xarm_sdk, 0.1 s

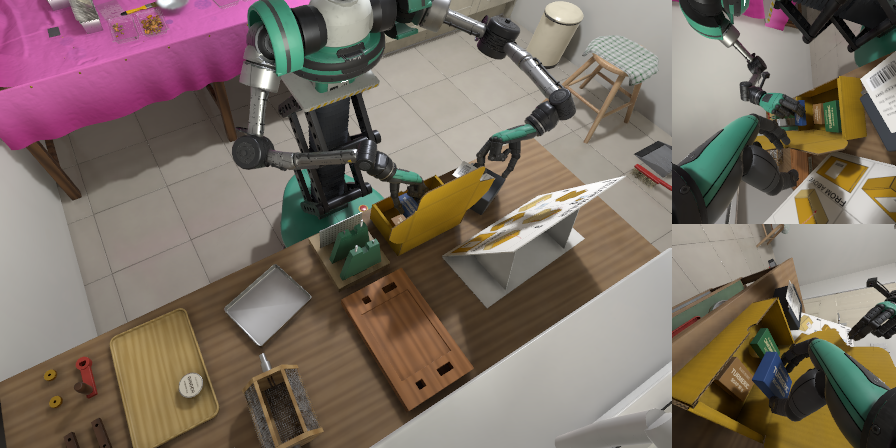R 494 -23 917, 58 0 -82, 0 100 0, 45, tips 14 16 124, 24 76 125, 7 76 125, -10 43 55, -22 42 50. L 571 171 1042, 47 -48 -74, 71 71 -1, 40, tips 15 -20 124, 23 -74 125, 6 -74 125, -10 -40 66, -22 -39 60. Base. Camera 969 -570 1883, -46 29 -84, 49 87 3
right.set_servo_cartesian([493.6, -22.9, 916.5, -179.9, 35.3, 179.8])
right.set_gripper_position(398)
right.move_thumb(14.0, 16.1, 124.1)
right.move_index(24.0, 75.9, 125.4)
right.move_middle(6.5, 76.2, 125.4)
right.move_ring(-9.9, 43.4, 55.5)
right.move_little(-22.0, 41.8, 50.5)
left.set_servo_cartesian([571.4, 171.5, 1042.2, -179.5, 42.1, 135.4])
left.set_gripper_position(352)
left.move_thumb(15.0, -19.6, 124.2)
left.move_index(23.5, -74.2, 125.3)
left.move_middle(6.3, -74.4, 125.1)
left.move_ring(-9.8, -40.0, 66.1)
left.move_little(-21.7, -39.1, 59.6)
base.move(0.0, 0.0, 0.0)

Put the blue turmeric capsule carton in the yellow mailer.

right.set_servo_cartesian([491.7, -25.0, 890.2, -179.8, 35.3, 179.8])
right.set_gripper_position(269)
right.move_thumb(14.6, 28.0, 122.3)
right.move_index(22.9, 70.5, 125.1)
right.move_middle(6.4, 70.6, 124.2)
right.move_ring(-10.0, 42.8, 55.8)
right.move_little(-21.5, 41.4, 50.7)
left.set_servo_cartesian([571.0, 171.4, 1042.4, -179.5, 42.1, 135.4])
left.set_gripper_position(354)
left.move_thumb(15.2, -19.0, 124.0)
left.move_index(23.5, -74.3, 125.2)
left.move_middle(5.5, -74.4, 125.1)
left.move_ring(-9.9, -40.0, 65.4)
left.move_little(-21.5, -39.1, 59.7)
base.move(0.0, -0.1, 0.0)
